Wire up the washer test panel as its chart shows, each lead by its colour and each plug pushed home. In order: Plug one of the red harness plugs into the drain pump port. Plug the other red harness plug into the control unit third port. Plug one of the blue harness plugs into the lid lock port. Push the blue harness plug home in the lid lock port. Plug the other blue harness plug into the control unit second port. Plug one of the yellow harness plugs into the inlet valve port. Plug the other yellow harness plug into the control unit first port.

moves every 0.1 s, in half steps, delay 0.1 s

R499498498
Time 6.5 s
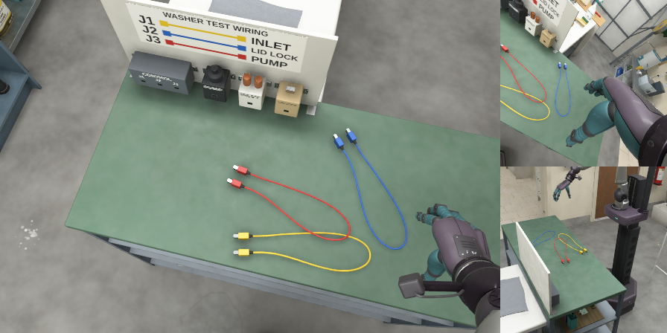C569 R572671276500600500515500599096t515488623i521606624m504606625r487607622l472604602e519580189

Rm500498500
Ri498500500m500481499r500489501l500498501
Ri496500500m500456485r500458494l502476507
Ri495500500m502445462r502437467l506446496
Rm502459456r503449447l507439468
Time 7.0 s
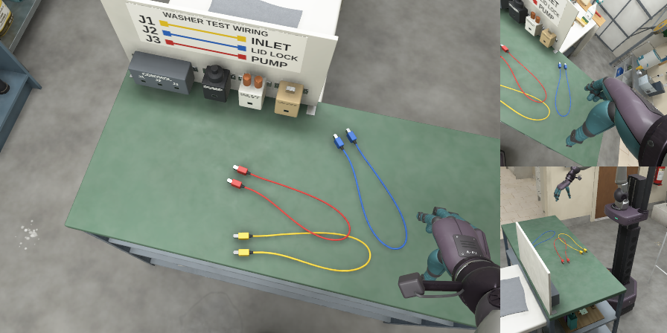C569 R572671276500600500515500599086t515488623i518605624m504572617r487577620l473589608e519580189

R501500498i498500500m502482469r502477457l505461455
Rl501488465
Rm500499494r500500496l500500486
Rm500500495r500500498l501500496
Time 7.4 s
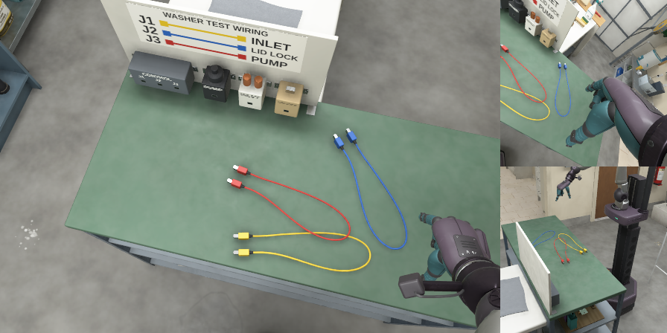C569 R572671276500600500515500599072t515488623i516605624m506543579r490540571l478538564e519580189

Rr500500498l501500498 B501503499
Rr500500498l501500498 B505511498
Rr500500498 B510522496
Rr500500498 B516533495
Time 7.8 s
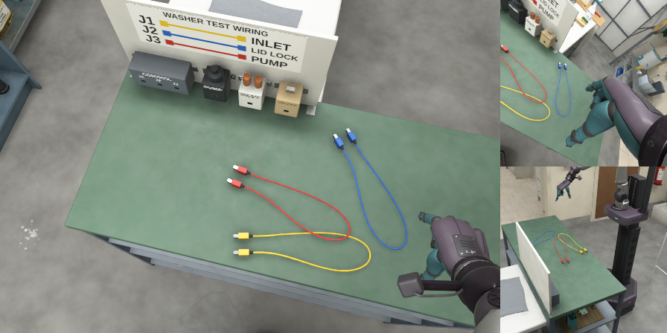C569 R571671277500600500516500599072t515488623i515605624m506544574r490540569l479538561e518580190

Rl500501499 B520543493
B524551491
Rr500501499 B526557490
Rl500500499 B528561489
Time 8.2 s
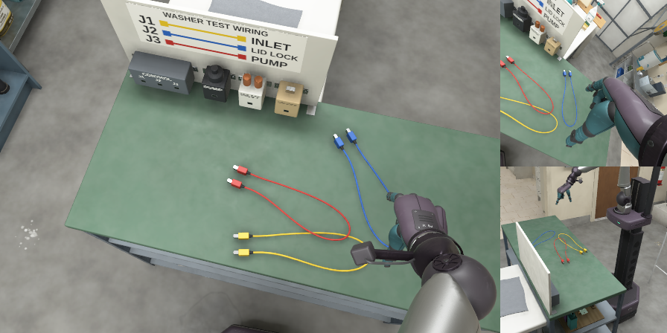C569 R556671287500600500518500598072t515488623i515605624m506544574r490540567l479539560e504580199

B529563489
B529563489
B528560490
B526555490
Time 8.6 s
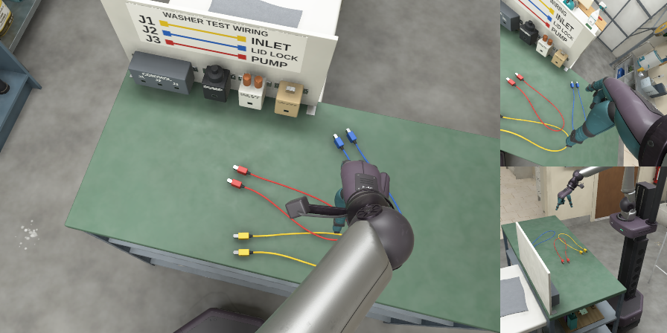C569 R536671302500600500521500598072t515488623i515605624m506544574r490540566l479539559e481580215

B523548491
B518540493
B513531495
B509520497
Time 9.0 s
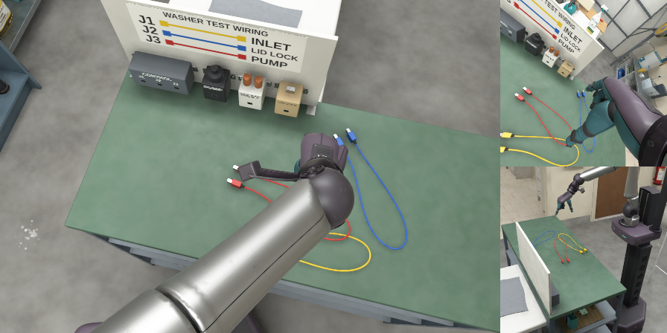C569 R522671313500600500523500597072t515488623i515605624m506544574r490540566l479539559e464580229

hold
hold
hold
hold
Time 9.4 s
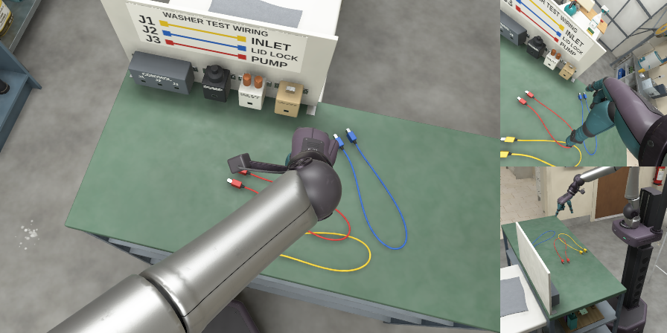C569 R520671315500600500524500597072t515488623i515605624m506544574r490540566l479539559e460580232

hold
hold
hold
hold
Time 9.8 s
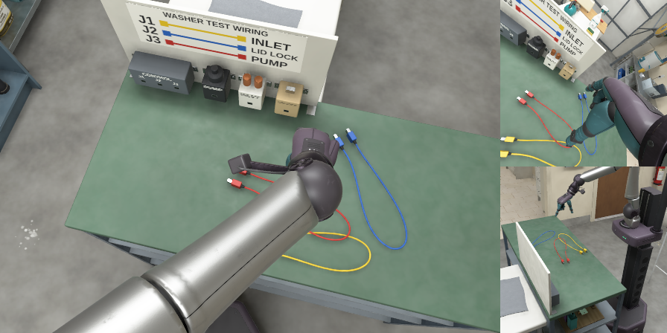C569 R520671315500600500523500597072t515488623i515605624m506544574r490540566l479539559e460580232

R495514504501498504500t500505501i500495501
R490532514501496510500t500512501i500489501
R481558524502494516500t500513501i500487501
R478576533503494520500t500513500i500487500
R471592538505494526500t500512500i500487500
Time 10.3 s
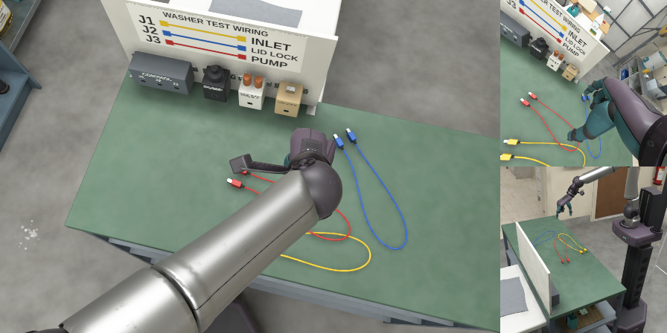C569 R518675317496600500522501598056t515498624i516595625m506544574r490540566l479539559e462581236

R470602541506496530500t500513500i500487500
R467610539510498533500t500513500i500487500
R469612539512502534500t500511500i500488500
R470616536514506533500t500509500i500488500
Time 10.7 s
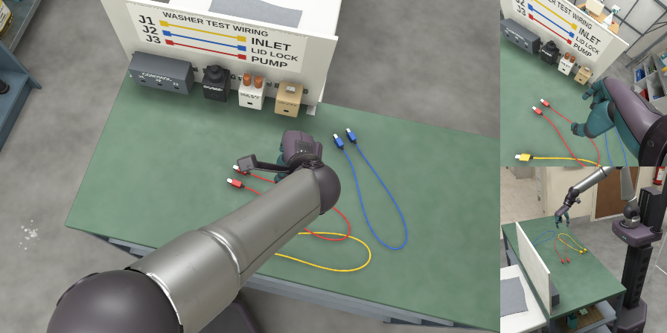C569 R513691324480598503519501598033t515514624i516578625m506544574r490540566l479539559e473586247

R471616532514510533500t500508500i500490500
R474618528516514533500t500509500i499496500
R476616523516518533500t500502499i500497499e597582552
R483606519515522529500t501514496i502484495m500500498r500500498l500501499
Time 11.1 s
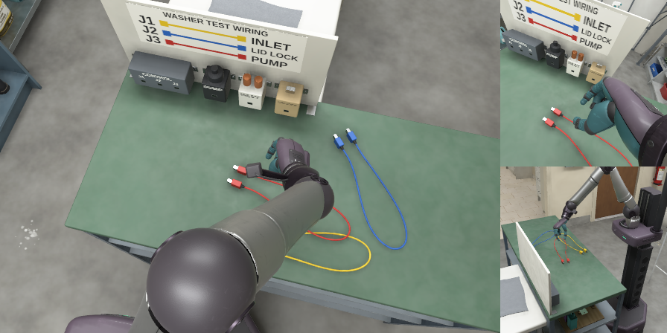C569 R508709330463593510522498598017t515523624i516567625m506543574r490540566l479539559e489596257

R487590511513522523500t500504499i500495499m501500500r500500499l500501500
R490568508508518516500t501517495i502485495m500500498r500500498l500501498
R492548503506514511500t499496502i498509503m500500501r500500501l500500501
R496526501t500505499i500496499m499500500r500500499l501500500
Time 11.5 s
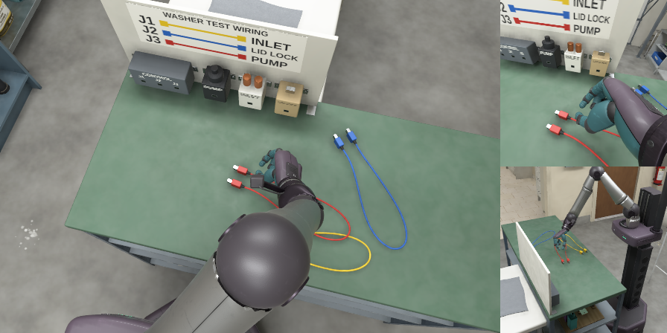C569 R505727334450584523535495594001t516534622i516556623m507543573r490540565l478540559e502608263

R497512499t499491503i498511503m500500502r500500501
Rl500500501
hold
hold
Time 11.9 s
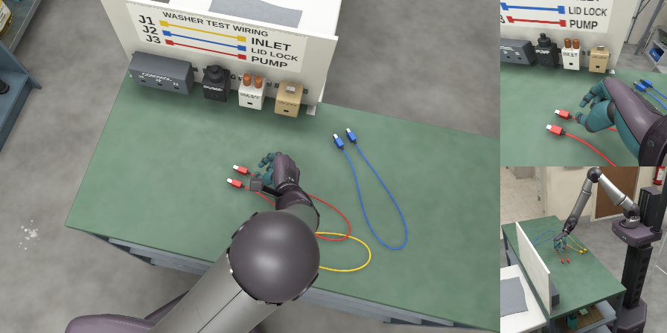C569 R504731334449582526538494592006t515532624i515562624m506543574r490540566l479540559e504611265

hold
hold
hold
R499496496
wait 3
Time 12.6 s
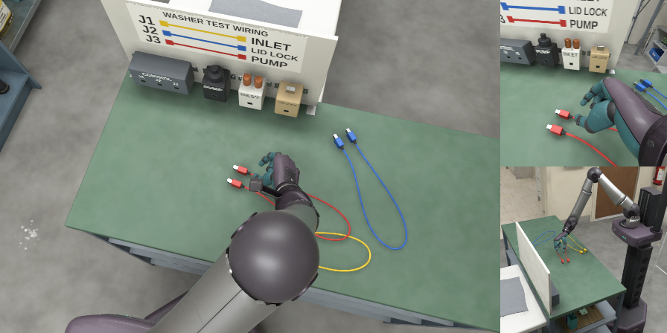C569 R504730334449582526538494592010t515529624i515564625m506544574r490540566l478539560e504611264

hold
R490512501
R479524506501500502500
R465542510
R458550513
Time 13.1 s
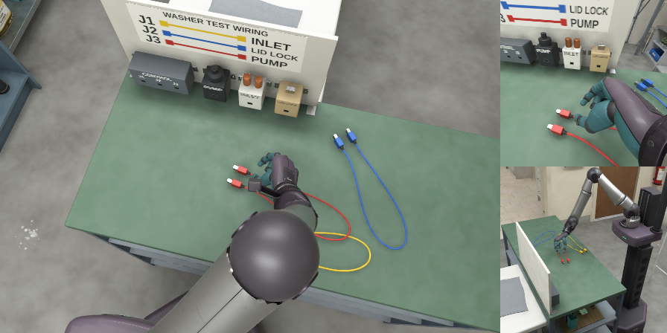C569 R503732335449582526538494592010t515529624i515564625m506544574r490540566l478539560e504612265

R460550512
R466544512
R477532508
R485520505
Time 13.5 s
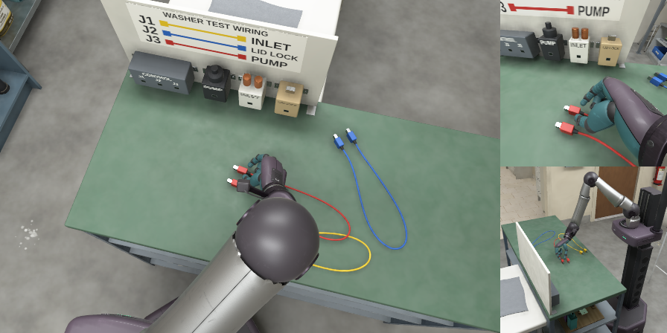C569 R496740337448582526538494592010t515529624i515564625m506544574r490540566l478539560e506618271

R490510501
hold
hold
Rt500505500i500497500
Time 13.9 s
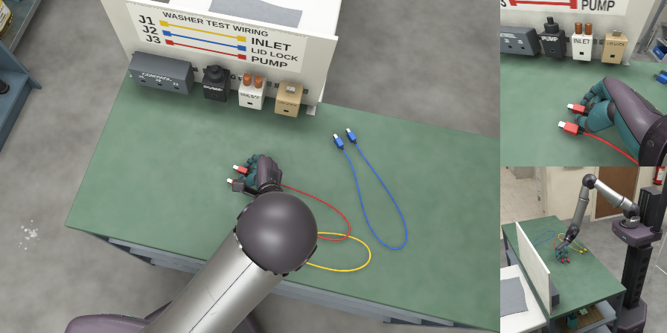C569 R494743338449582526538494592010t515529624i515564625m506544574r490540566l478539560e506621273

hold
Rt500505500i500496500
Rt500504500i500496500
Rt500499500i500498500
